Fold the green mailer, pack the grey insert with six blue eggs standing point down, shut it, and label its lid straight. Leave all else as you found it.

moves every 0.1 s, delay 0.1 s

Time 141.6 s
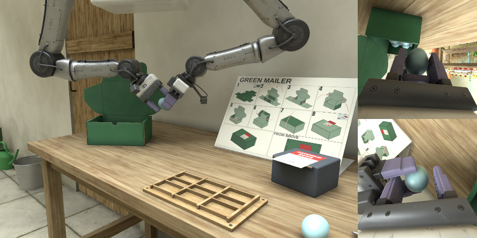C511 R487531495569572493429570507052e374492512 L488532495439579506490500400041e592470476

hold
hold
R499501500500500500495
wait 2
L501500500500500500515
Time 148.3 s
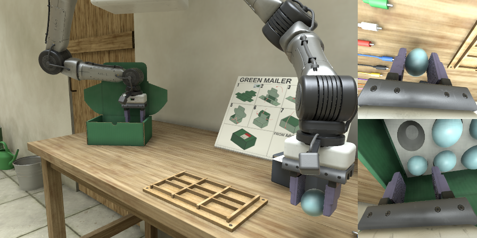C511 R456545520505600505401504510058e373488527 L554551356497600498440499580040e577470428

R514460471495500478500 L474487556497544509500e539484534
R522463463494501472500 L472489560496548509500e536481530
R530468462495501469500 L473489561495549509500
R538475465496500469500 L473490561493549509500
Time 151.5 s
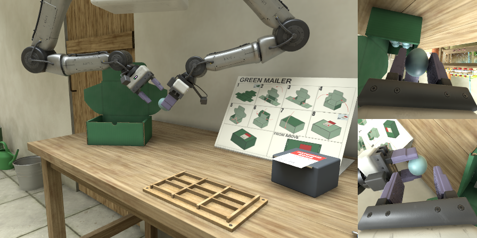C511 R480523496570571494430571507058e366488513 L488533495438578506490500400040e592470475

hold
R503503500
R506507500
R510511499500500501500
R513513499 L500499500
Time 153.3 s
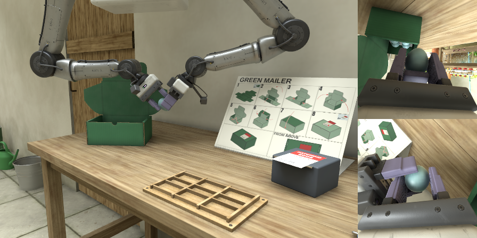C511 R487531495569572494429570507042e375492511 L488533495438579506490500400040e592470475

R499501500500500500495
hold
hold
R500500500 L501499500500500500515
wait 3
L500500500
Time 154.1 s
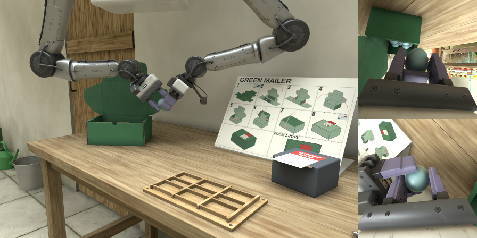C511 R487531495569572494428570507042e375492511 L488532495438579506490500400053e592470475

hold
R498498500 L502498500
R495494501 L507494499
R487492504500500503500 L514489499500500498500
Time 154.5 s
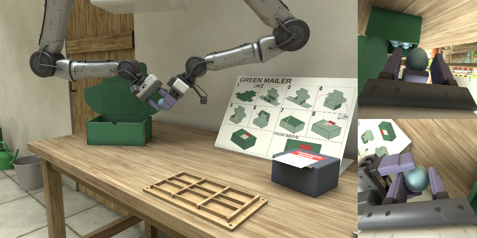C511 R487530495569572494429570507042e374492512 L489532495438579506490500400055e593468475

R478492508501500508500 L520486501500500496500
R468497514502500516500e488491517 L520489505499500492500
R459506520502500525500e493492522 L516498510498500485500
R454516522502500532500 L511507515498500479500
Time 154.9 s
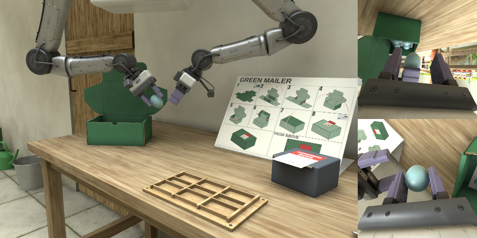C511 R476528500556583495418556508042e369488518 L497527496446584505490500400055e597464476

R453524518502500536500 L507513518498500475500
R460528513502501534500 L505516518498500473500e472527525
R470529508502501527500 L505515517498500474500
R481526504502500517500 L504512514498500478500
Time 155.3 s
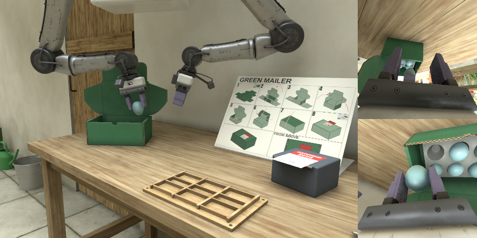C511 R457539507511599498401511510042e372489522 L500533504480598502491500400055e586474486

R491519502501500508500 L503508510499500485500
R498510501 L502504506499500491500
R500504500 L501502502
hold
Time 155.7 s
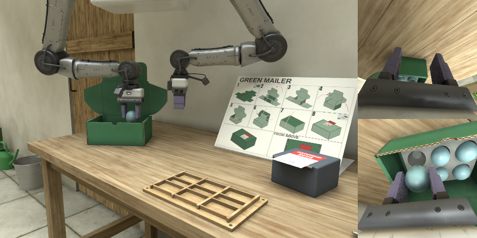C511 R454546508500600499400500510042e374490522 L502536508500600500490500400055e581477491

hold
hold
R501504500
R500509500
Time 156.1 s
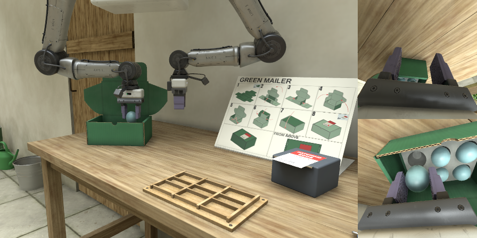C511 R454547508500600499400500510042e374490522 L501536507500600500490500400055e581477491

R500516500
R500521500
R500522500
R500521499
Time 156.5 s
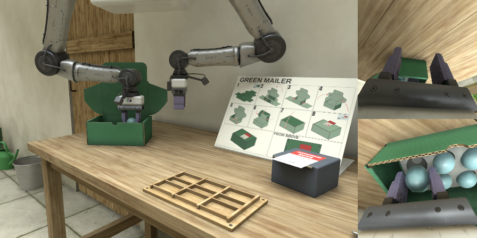C511 R454555508500600499400500510042e375491521 L502536507500600500491500400055e581477491

R500517499
R501512500
R500508501
R500505500500500500510
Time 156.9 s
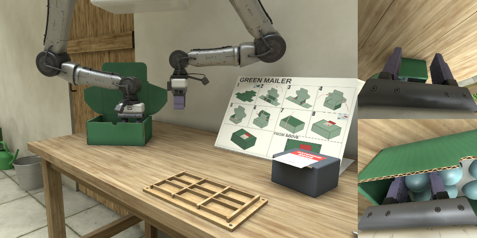C511 R454561508500600499400500510042e376491520 L502536507500600500491500400055e581477491

R500502500500500500505
R500500500
hold
hold
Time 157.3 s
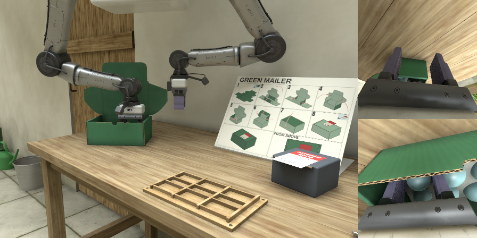C511 R454561508500600499400500510047e376491520 L502536507500600500491500400055e581477491

hold
hold
R500497500
R500494500
R500491500
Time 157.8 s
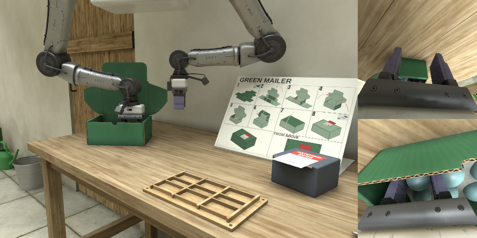C511 R454560508500600499400500510047e376491520 L501536507500600500491500400055e581477491

R500489500
R500490500
R500493500
hold
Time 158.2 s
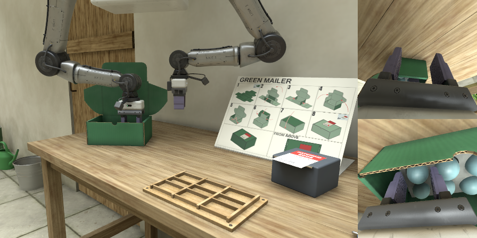C511 R454556508500600499400500510047e375491520 L501536507500600500491500400055e581477491

R500499500
hold
hold
hold
R500496500e500496500 L500496500e500496499
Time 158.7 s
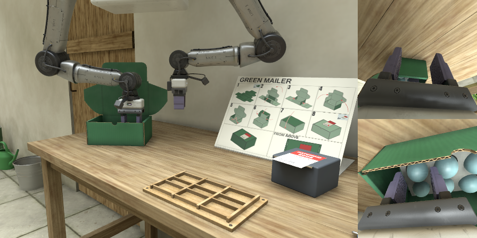C511 R454556508500600499400500510047e375491520 L501536507500600500491500400055e581477491

R500489500e500489500 L500489500e500489499
R500482500e500482500 L500481500e500482500
R500476500e500479501 L500476500e501479500
R500474500e499479501 L500475500e501478501
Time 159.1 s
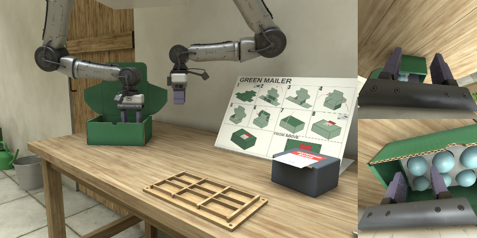C511 R454548508500600499400500510047e375484521 L501528507500600500491500400055e581471491

R500478500e500480500 L500478500e500479501
R500479500e500480500 L500479500e500479500
R501480500e500480500 L500480500e500480499
R500480500e500480500 L500480500e500480500
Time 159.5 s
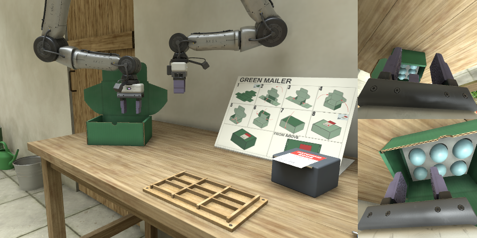C511 R454538508500600499400500510047e375475521 L501518507500600500491500400055e581462491

R500481500e500480500 L500481500e500480500
R500480500e500480500 L500480500e500479500
R500481500e501480500 L500482500e500480499
R500486500e501480499 L500486500e499481499
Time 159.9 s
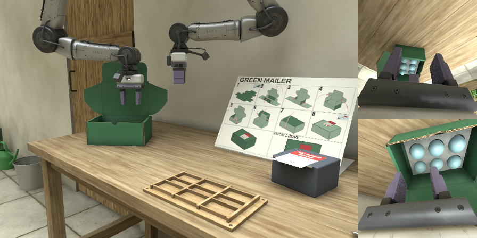C511 R454530508500600499400500510047e375466521 L501510507500600500491500400055e581453491

Re501489499 Le499489499
hold
hold
hold
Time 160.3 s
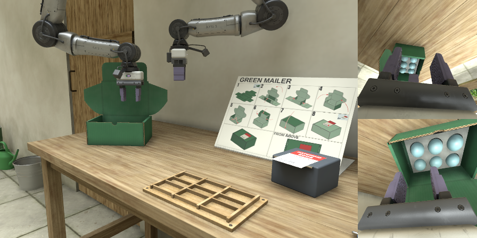C511 R454529508500600499400500510047e375463520 L501508507500600500491500400055e581450491

R500499500
R499499500500501500479 L500499500500500500470
R492497502500506500500 L497500502
R482494505500514500500 L493501505
R465490509500527500500 L485502510
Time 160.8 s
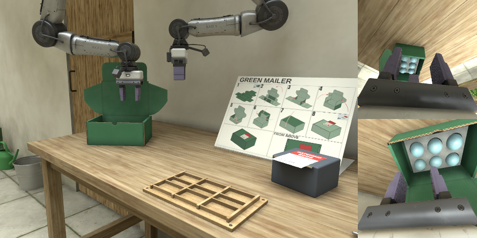C511 R452528508500600499401500516047e372461523 L501508508500600500491500400052e579451492

R451486512500538500500 L480503513
R441484515500544500500 L477504515
R439483515500547500500 L477504516
R439482515500548500500 L478504517
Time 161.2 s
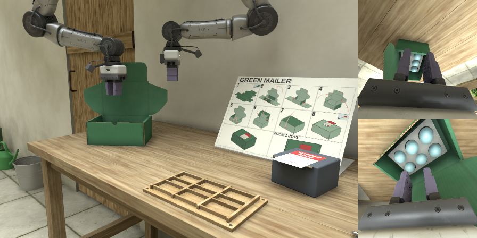C511 R430521514500600500427500568026e354444536 L492510513500600500491500400025e571455498

R441483516500546500500 L480503517
R452485521499541500500 L485502519
R465488528499534500500 L489501521
R481491536500525500500 L494501524
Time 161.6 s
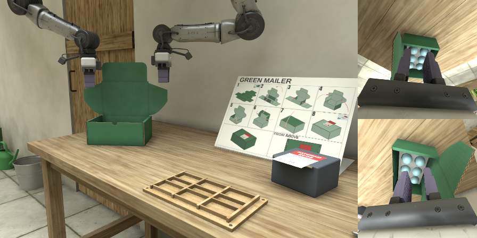C511 R407514523500600499483501598026e339423542 L484511521500600500491500400025e563457505

R492495540500518500500 L495502523499501500500
R499502535499512500500 L496505519
R500509526499508501500 L497510515
R501516514500505500500 L498517508e494504498
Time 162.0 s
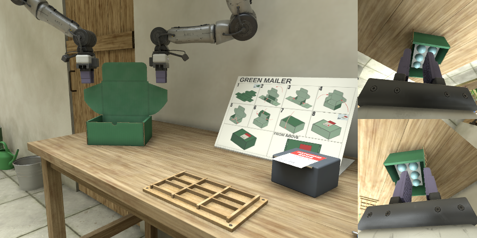C511 R403514538500600499507501600026e340417548 L482513531500600499490499401025e560456509

R501520505 L499522503
R500518499 L499519499
R501512500500500500474 L500513500500500500474
R501506500 L500506500
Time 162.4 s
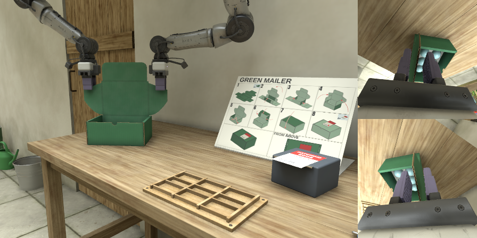C511 R404521540500600499510501599026e343421549 L482521532500600499490499401025e558458508

hold
L500500499
hold
hold
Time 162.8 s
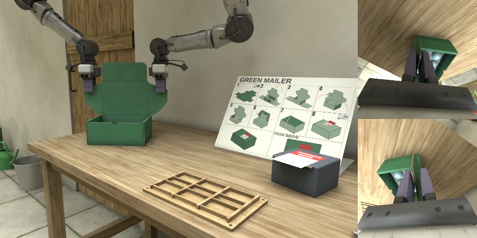C511 R404522540500600499510501599007e343421549 L482522532500600499490499401003e557458508

L500500500
hold
R500500500500499500500
R499500498500495501500 L499500498500505500500
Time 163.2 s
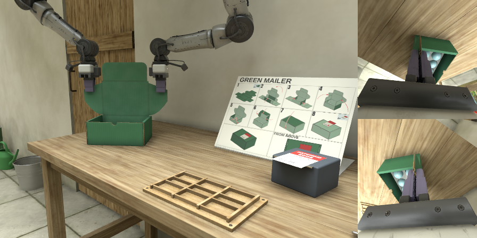C511 R404522540500600499510501599002e343422549 L482522532500600499490499401002e558458508

R500500495500489501500 L499500495500511500500
R500500490500479501500 L497500490501520500500
R502500486500471501500 L495500487500529500500
R504500484500466501500 L492500485500534500500
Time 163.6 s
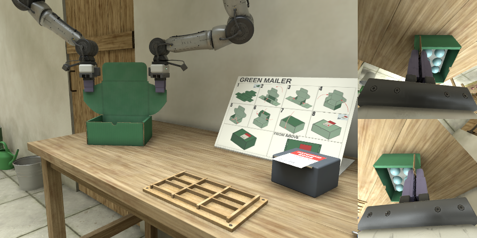C511 R404522536500600499481501598002e342424545 L481522528500600499462499408002e556461501

R506500484499464501500 L490500485500536500500e487514469
R509500485499464501500 L488500487500537500500e483514469
R510500486499464501500 L486500488500537500500e481513471
R512500487499464500500 L485500490500536500500
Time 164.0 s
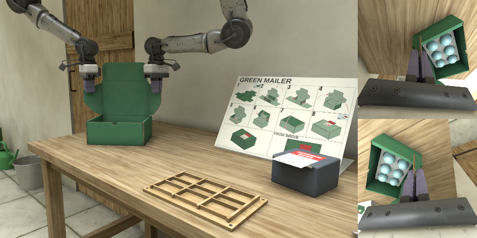C511 R407522530500600499433500574002e341428539 L476522523500600499419500441002e550467489

R514500489499463500500 L484500492500536500500
R515500491499464501500 L483500495500536500500
R516500493499465500500 L483500497500536500500
R515501493501468499500 L484501497502532500500
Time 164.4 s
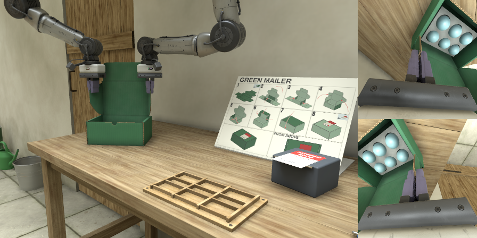C511 R413522526500600499404500529002e343435534 L469522520500600499400500492002e539471478

R513502493504473499500 L487502495505527500500
R508505490509483498500 L491505492510518500500
R503509487514491498500 L495509488514509499500
R499512484517497498500 L497512485518502498500
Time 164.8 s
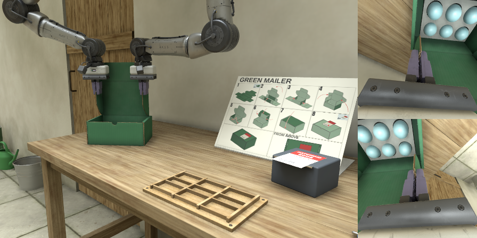C511 R417524522501599513400501501002e345441526 L465524517502599513402499520002e534472469

R498515483520500498500 L499515484521499498500
R497519483524502498500 L500519483524498497500
R496523482527503499500 L500523482527498496500
R496526483528503499500 L500526483528497495500
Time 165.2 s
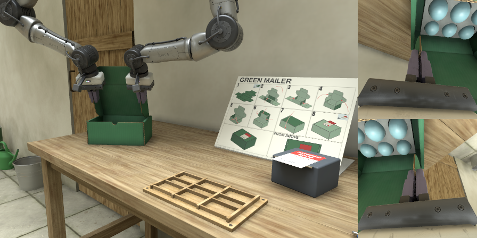C511 R416532515505588548400503504002e347448512 L465532510506588548402497517002e536471460

R497526486527503499500 L501526485527497495500
R498521490521503499500 L500520490522498496500
R499514494514502500511 L500513494514499498511
R499507497507500500500 L499506499507499499500
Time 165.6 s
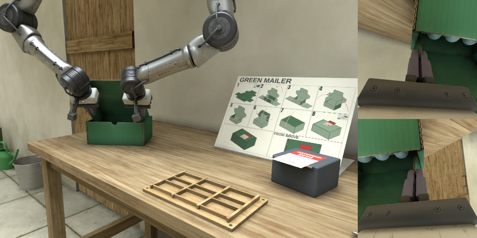C511 R415541510508567574400503508002e355456502 L465541505508567574401498513002e531471456

hold
L500500500500500500500
hold
hold
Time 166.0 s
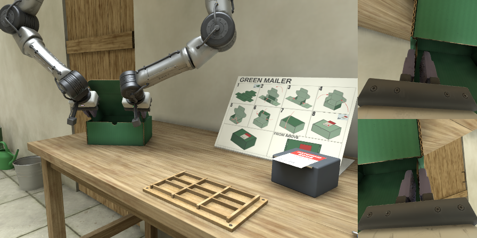C511 R415541510508566575400503508013e356456501 L465541505508565575401498513013e531471456

L500500500
R499497497 L499496496
R499492491501501500510 L499492490500500500540
R497483483501505501500 L504485485497496497540
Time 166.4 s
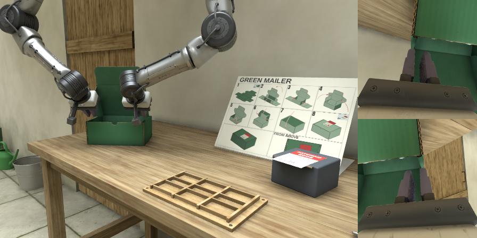C511 R415540509508566575400503509022e355456500 L464540503508565575401498513013e532471455

R494474479502510502500 L512479484493491493540
R489465481504521505500 L526477493486482487540
R484457484506532507500 L538478504480474481537
R485452491508539509500 L542482518477467479500e555489534
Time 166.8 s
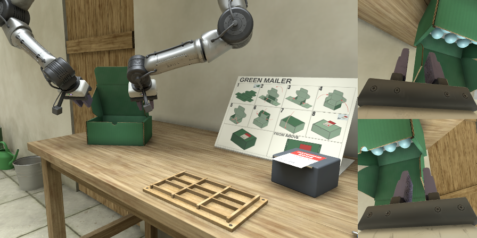C511 R410525500526563573407495537024e344446503 L475530499504578562402516486041e548468455

R489451496509543509500 L538488527476462479500e548488551
R501453505509542509500 L528498538476458482500
R513455512508540509500 L516508547476455487500
R523457518508538508500 L510514553477455490500
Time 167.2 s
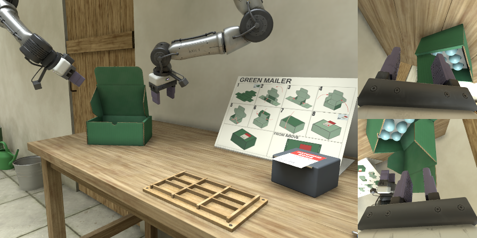C511 R410505501558561554447477582024e331428515 L487529514497595531436522427060e564462481

R527460522507537507500 L507516555478456491500
R526468523507535507500 L501518552482464492500
R522476523506531507500 L494520548486474495500
R516487518504522504500 L484523539492486497500
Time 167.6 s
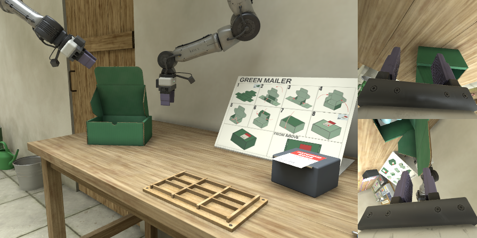C511 R421491510571565527496465594024e327414525 L488537536499600503485503401060e558456510

R510495514503514502500 L475524533497495499500
R504499507502507501500 L466521522
L461518514
L457516506e450509501
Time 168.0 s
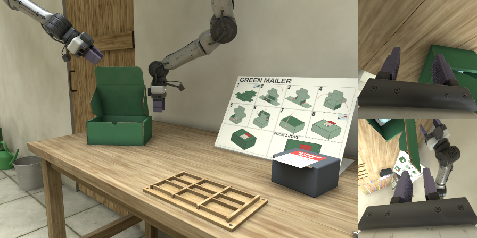C511 R424489514573565519510462592024e327412528 L474546547500600500490500401060e538458518

L456514502
L462511498
L473510496
L485508494
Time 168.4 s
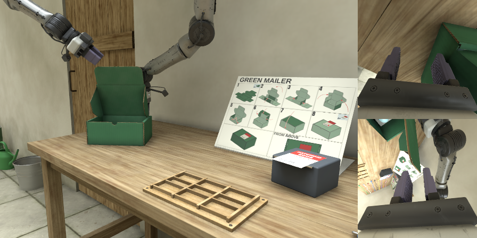C511 R423489514573565519509462592024e327412528 L458552547500600500489500401060e520460517

L493504495
L498502497
hold
hold
